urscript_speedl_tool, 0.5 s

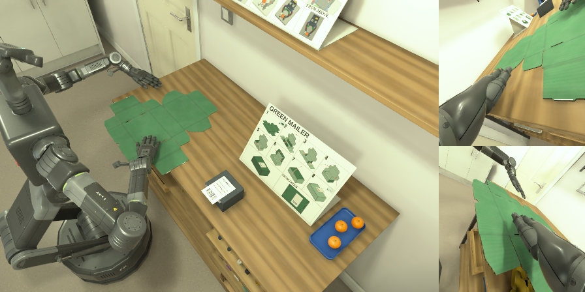R -340 1124 842, -6 95 30, -1 -30 95, 29, tips 55 104 74, 26 143 97, 4 153 102, -17 145 98, -39 120 89. L -422 1120 1322, 26 96 -11, -91 28 32, 29, tips 55 -104 74, 27 -143 97, 5 -154 102, -17 -145 97, -39 -121 88. Base. Camera 1932, 0 78 63, 100 0 0

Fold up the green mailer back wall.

speedl(in_tool([0.128, -0.051, 0.046, -0.05, 0.00, -0.08]), a=5) # right
rq_move(178) # right
set_thumb([0.000, 0.000, 0.000]) # right
set_index([0.000, 0.000, 0.000]) # right
set_middle([0.000, 0.000, 0.000]) # right
set_ring([0.000, 0.000, 0.000]) # right
set_little([0.000, 0.000, 0.000]) # right
speedl(in_tool([-0.056, -0.036, 0.059, 0.03, 0.00, 0.03]), a=5) # left
rq_move(179) # left
set_thumb([0.000, 0.000, 0.000]) # left
set_index([0.000, 0.000, 0.000]) # left
set_middle([0.000, 0.000, 0.000]) # left
set_ring([0.000, 0.000, 0.000]) # left
set_little([0.000, 0.000, 0.000]) # left
set_base([0.000, 0.000, 0.000])
